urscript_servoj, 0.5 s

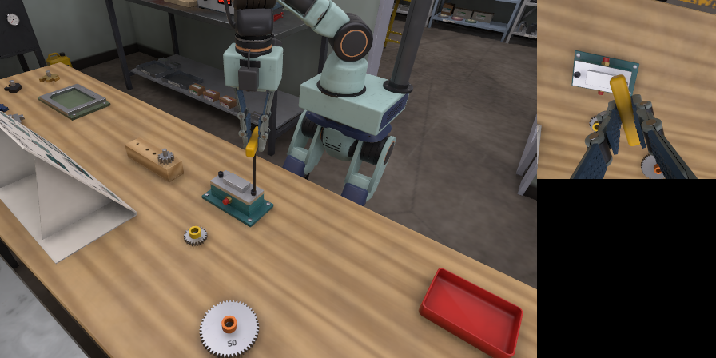R joints 49 56 91 99 -56 86 -158, 501 50 207, 0 1 -100, -46 89 1, 17. Torso joints 369. Base. Camera 964 439 596, -62 -47 -63, -62 78 3
servoj([0.8502, 0.9856, 1.5949, 1.7361, -0.9819, 1.4945, -2.7493])
rq_move(224)
set_torso([0.369])
set_base([0.000, 0.000, 0.0000])

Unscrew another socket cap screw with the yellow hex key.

servoj([0.8461, 0.8009, 1.4524, 1.7296, -0.8136, 1.3697, -1.8197])
rq_move(255)
set_torso([0.370])
set_base([0.000, 0.000, -0.0001])
